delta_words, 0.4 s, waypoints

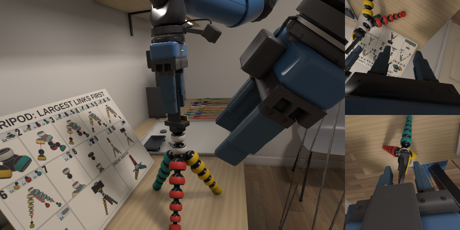R -4 96 438, 0 100 0, 30 0 96, 47. L 63 97 243, -51 77 38, -21 32 -93, 50. Base. Camera 1167, -2 26 96, 100 8 0

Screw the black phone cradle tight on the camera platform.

R left 1 up 2 ccw 55 L tipaway 0 B500500500
